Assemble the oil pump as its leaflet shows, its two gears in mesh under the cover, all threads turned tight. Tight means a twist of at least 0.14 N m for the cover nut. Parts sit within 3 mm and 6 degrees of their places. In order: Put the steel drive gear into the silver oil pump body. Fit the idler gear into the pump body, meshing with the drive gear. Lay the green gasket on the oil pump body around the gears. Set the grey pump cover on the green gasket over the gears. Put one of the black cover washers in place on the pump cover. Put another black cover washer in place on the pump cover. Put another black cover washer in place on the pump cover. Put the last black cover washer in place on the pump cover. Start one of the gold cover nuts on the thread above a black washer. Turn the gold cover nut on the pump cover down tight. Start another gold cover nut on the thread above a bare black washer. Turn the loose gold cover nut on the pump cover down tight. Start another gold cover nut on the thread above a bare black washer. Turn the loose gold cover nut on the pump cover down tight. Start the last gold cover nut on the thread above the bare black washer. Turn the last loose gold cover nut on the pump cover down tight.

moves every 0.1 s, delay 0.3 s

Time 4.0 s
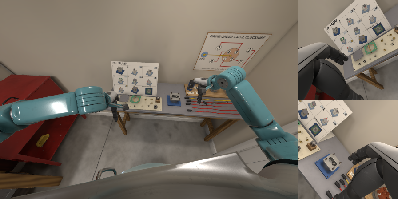C551 R566607348500600500483500599096t515488623i521606624m504606625e609589270 L460603319500600500517500401096t515512623i521394624m504394625e394561276 E490551

hold
R500497500 L495498499
R500494500 L486496498
R500487500 L472492495
R500480500 L457488493
R501476500 L448485492
R501476500 L446485491
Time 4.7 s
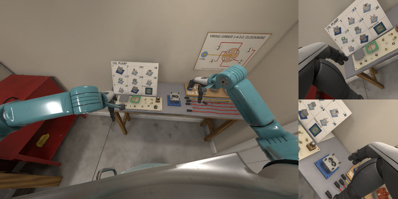C551 R566606348500600500483500599096t515488623i521606624m504606625e609589270 L457602318500600500517500401096t515512623i521394624m504394625e391561274 E490551

R501476500 L447485491e468476450
R501475500 L447485491
R501475500 L446485491
R500476500 L446485491
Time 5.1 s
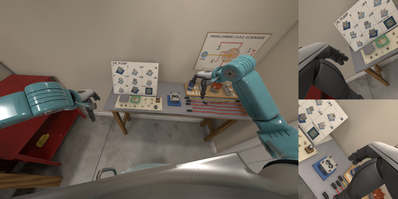C551 R567595348500600500483500599096t515488623i521606624m504606625e610585276 L433595314500600500517500401096t515512623i521394624m504394625e374552252 E490551

R501476500e502486513 L446485492
R501476500e507481511 L447485492
R501476501e510477510 L447485491
R501476501e510475509 L447485491
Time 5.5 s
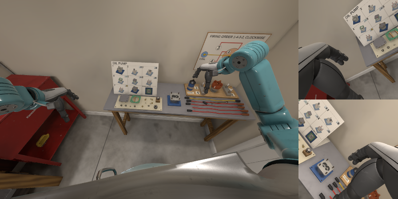C551 R567586348500600500483500599096t515488623i521606624m504606625e610582280 L413590311500600500517500401096t515512623i521394624m504394625e367545236 E490551

R501479500e509479507 L454487493
R501485500e507484504 L467490495
R500492500e504491502 L482495497
R500496501 L493498499
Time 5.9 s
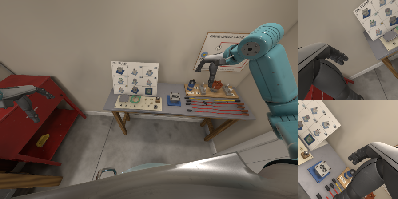C551 R567576348500600500483500599096t515488623i521606624m504606625e613573284 L391583307500600500517500401096t515512623i521394624m504394625e366538218 E490551

hold
hold
hold
B504501498
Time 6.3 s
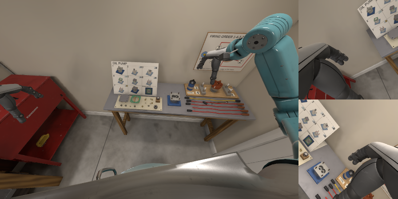C551 R567572348500600500483500599096t515488623i521606624m504606625e615568285 L384581306500600500517500401096t515512623i521394624m504394625e366536213 E490551

B513504493
B525509485
B537513478
B547516473
R499501502 B554518469
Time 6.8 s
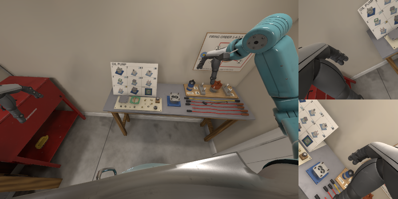C550 R567572348500600500483500599096t515488623i521606624m504606625e614568286 L384581307500600500517500401096t515512623i521394624m504394625e367536212 E490551

B557519466
B559519466
B557518467
B553517469
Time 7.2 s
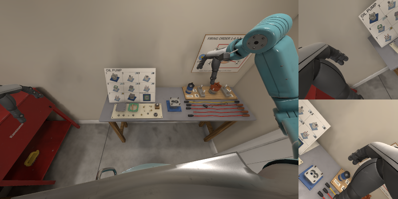C551 R567573348500600500483500599096t515488623i521606624m504606625e615568285 L384581306500600500517500401096t515512623i521394624m504394625e367536213 E490551

B545515473
B536512479
B525509485
B512505492
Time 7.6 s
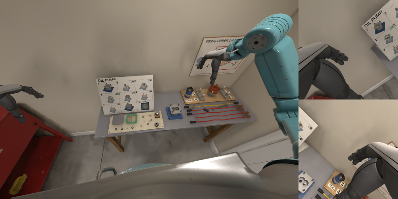C551 R568573348500600500483500599096t515488623i521606624m504606625e616568284 L384582306500600500517500401096t515512623i521394624m504394625e368536208 E490551

hold
hold
hold
hold
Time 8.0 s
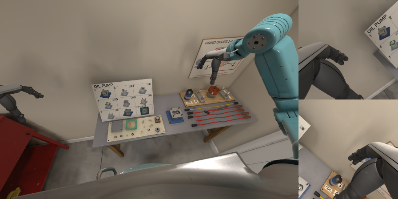C551 R568573348500600500483500599096t515488623i521606624m504606625e615568285 L384582306500600500517500401096t515512623i521394624m504394625e367536212 E490551

hold
hold
hold
hold
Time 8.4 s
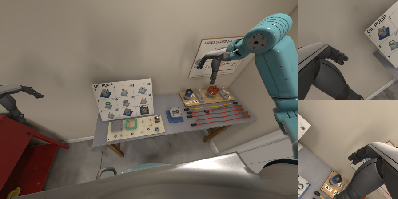C551 R567573348500600500483500599096t515488623i521606624m504606625e615568285 L384581306500600500517500401096t515512623i521394624m504394625e367536212 E490551

hold
hold
R500501500 L500501500
R500505500e501504500 L500505500e500504500
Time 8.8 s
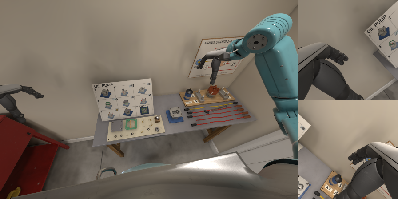C551 R567573348500600500483500599096t515488623i521606624m504606625e615568285 L384581306500600500517500401096t515512623i521394624m504394625e366536213 E490551

R500510500e502509500 L500510500e500509500
R500515500e502514501 L500515500e500514500
R500519500e502518501 L500519500e500517500
R500523500e502521501 L500523500e500520500
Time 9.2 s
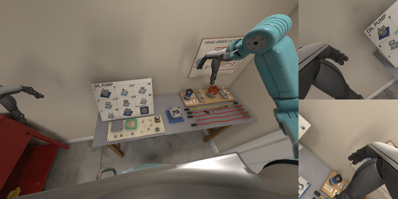C551 R567573348500600500483500599096t515488623i521606624m504606625e615568285 L384582306500600500517500401096t515512623i521394624m504394625e366536213 E490551

R500527500e502523499 L500527500e500522501
R500529501e503523498 L500529500e500520501
R500528501e502523499 L500527501e500520501
R500524500e502522501 L500525500e500520501
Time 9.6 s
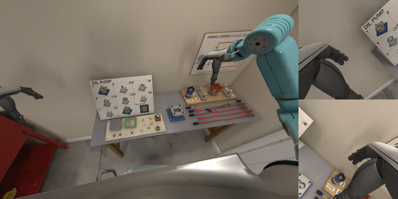C551 R568573346500600500483500599096t515488623i521606624m504606625e616566284 L385582305500600500517500401096t515512623i521394624m504394625e367534211 E490551

R500522500e501522502 L500522500e500520501
R500522500e501521502 L500522500e500519501
R500523500e502521501 L500523500e500518501
R500522500e502520502 L500522500e500518501
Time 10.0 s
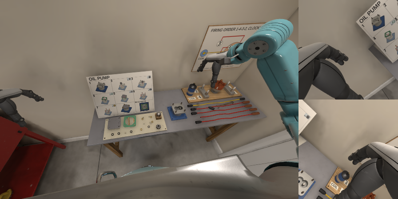C551 R568575345500600500483500599096t515488623i521606624m504606625e617566282 L385583303500600500517500401096t515512623i521394624m504394625e367533210 E490551

R500522500499500500500e502521502 L500522500e500519501
R500522500e502521501 L500522500e500518501
R500521500e502520501 L500521500e500516501
R500520500e502519501 L500520500499500500500e501515501
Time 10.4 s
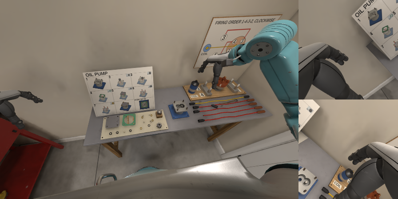C551 R568575342500600499483501599096t515488623i521606624m504606625e619567280 L385583301500600500517500401096t515512623i521394624m504394625e368532207 E490551

R500520500e502518502 L500519500e501514501
R500520501e503519501 L500521500e501515500
R500521500e503519501 L500522500e501515500
R500521500e503519501 L500521500e501514500
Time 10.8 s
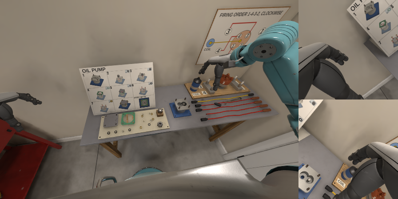C551 R569575340500600499483501599096t515488623i521606624m504606625e620566278 L386583299500600499517499401096t515512623i521394624m504394625e368530205 E490551

R500520500e503519501 L500520500e502513500
R500520500e503519501 L500520500e502513500
R500521500e503519501 L500521500e502513500
R500521500e504518501 L500521500e502512500
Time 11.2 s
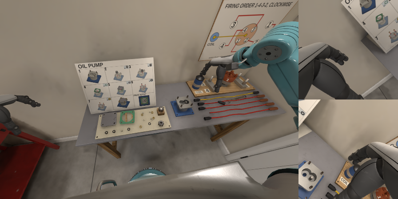C551 R569574337500600499483501599096t515488623i521606624m504606625e622565276 L386583295500600499517499401096t515512623i521394624m504394625e369527202 E490551

R500521500e504518501 L500520500e503511500
R500518499e504517502 L500518500e504510499
R500514499e504514503 L500514500e504508499
R500509499501500500500e503508501 L500509500501500500500e504503499
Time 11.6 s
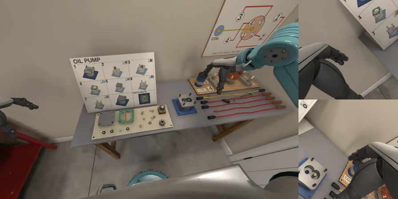C551 R570574334500600499483501599096t515488623i521606624m504606625e623563273 L387583292500600499517499401096t515512623i521394624m504394625e370523199 E490551

Re503502498 L500505499
hold
hold
L500501500
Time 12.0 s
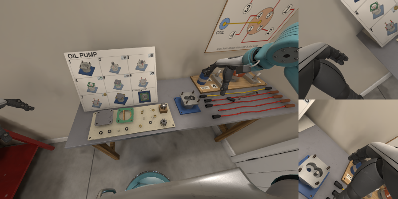C551 R570572331500600500483500599096t515488623i521606624m504606625e625561270 L387580289500600500517500401096t515512623i521394624m504394625e373518196 E490551

hold
hold
E498497
E490486
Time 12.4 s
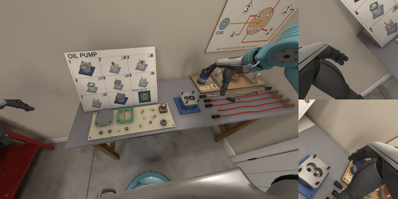C551 R570572331500600500483500599096t515488623i521606624m504606625e626561270 L387581289500600500517500401096t515512623i521394624m504394625e373518196 E490551

E481475
E480473
hold
hold
hold
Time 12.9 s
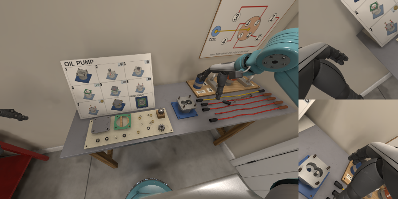C547 R565573333500600500478500598096t515488623i521606624m504606625e624562275 L385582283500600500522500402096t515512623i521394624m504394625e375519189 E488547

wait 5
Ri501500500
Ri502500500m501500500
Rm502500500
Rm502500500
Ri501500500
hold
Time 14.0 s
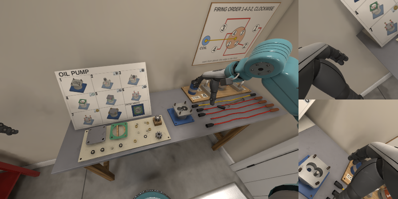C544 R562574335500600500475500597096t515488623i523605624m505606625e622563279 L383583278500600500525500403096t515512623i521394624m504394625e376520184 E486544

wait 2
R492503499500494500500t500505501i500492501m500494500
R484507497500488500500t500510501i500486501m500489500
R479509496500485500500t500512501i500486500m500488500
R477509496500484500500t500513500i500489500m500488500
R472510495500481500500t500512500i500488500m500488500
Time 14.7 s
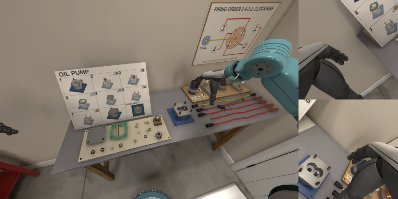C544 R560575334500600500470500595095t515491624i524600625m506603625e621565280 L383583278500600500525500403096t515512623i521394624m504394625e376520184 E486544

R468513494500477500500t500512500i500488500m500488500
R466514494500475500500t500511500i500495500m500488500
R466514494500475500500t500504500i500496500m500495500
R466513494500476501500t500503500m500496500
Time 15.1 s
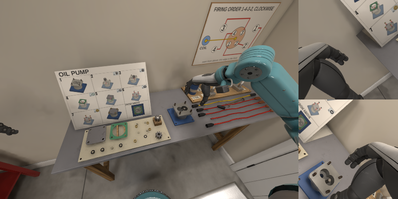C544 R551579333501600500450500587067t515505624i524585625m506589625e618568282 L383583278500600500525500403096t515512623i521394624m504394625e376520184 E486544

R465514494499476501500t500501500i500499500
R466514494500476500500t500510499i500495499m500494499
R466514494500475500500t500501500i500499500m500499500
R466513494500476500500t499500500i500501500
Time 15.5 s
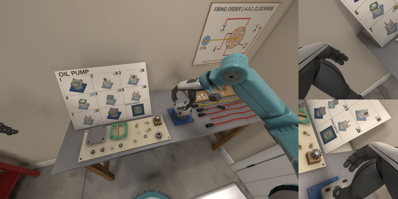C544 R537584330500600500423500564050t515514624i524578625m506579625e610574288 L383583278500600500525500403096t515512623i521394624m504394625e376520184 E486544

R468513494500476500500t500497500
R474513495500478500500
R481514496500480500500
R487514498500481501500
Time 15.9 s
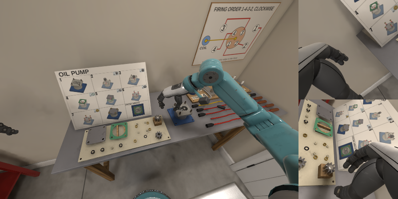C544 R521591327501600500404501529044t515517624i524577625m506576625e597579295 L383583278500600500525500403096t515512623i521394624m504394625e376520184 E486544

R490513498500483501500
R494508499500490500500
R498502500500496500500
R500500500
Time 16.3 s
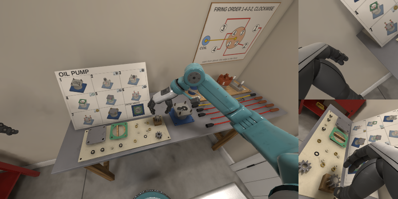C544 R514596326501600500400501503046t515516624i524577625m506577625e592581297 L383583278500600500525500403096t515512623i521394624m504394625e376520184 E486544

hold
hold
R499508501
R499515501
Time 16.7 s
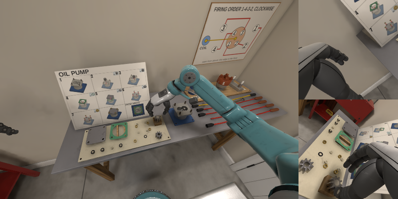C544 R512598325500600500400500493046t515516624i524577625m506577625e590581298 L383583278500600500525500403096t515512623i521394624m504394625e376520184 E486544

R499518501
R499516501
R500514500
R500512500
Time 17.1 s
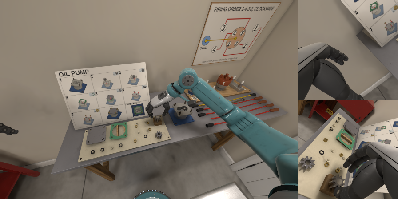C544 R512602326500600500400500493046t515516624i524577625m506577625e590583297 L383583278500600500525500403096t515512623i521394624m504394625e376520184 E486544

R500508500
R500503500500500499500
hold
R500500500t500503500i500498500m500497500
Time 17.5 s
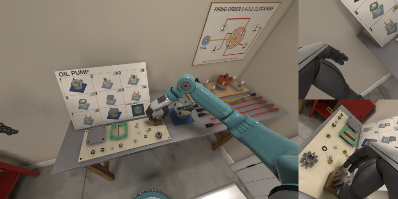C544 R512607326500600500400500493046t515516624i524577625m506577625e591585295 L383583278500600500525500403096t515512623i521394624m504394625e376520184 E486544

Rt500505500i500495500m500495500
Rt500505500m500495500
Rt500504500i500495500m500495500
Rt500504500i500496500m500495500
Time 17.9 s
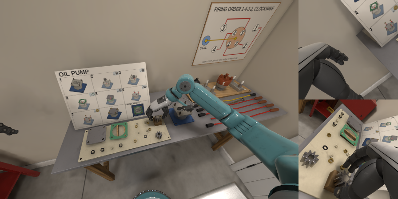C544 R512608326501600500400501493043t515517624i524576625m506575625e591585295 L383583278500600500525500403096t515512623i521394624m504394625e376520184 E486544

Ri500496500m500495500
Rt500503500i500496500m500495500
Rt500504500i500496500m500495500
Rt500499500i500496500m500495500
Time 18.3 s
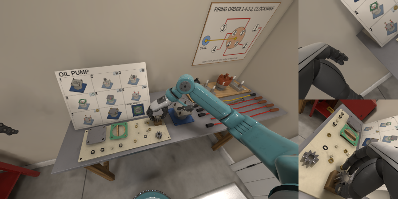C544 R512608326501600500400501493032t515523624i524570625m506569625e591585295 L383583278500600500525500403096t515512623i521394624m504394625e376520184 E486544

Ri500495500m500495500
Ri500495500m500500499
Ri500495500
Rt500505499i500499499m500497499
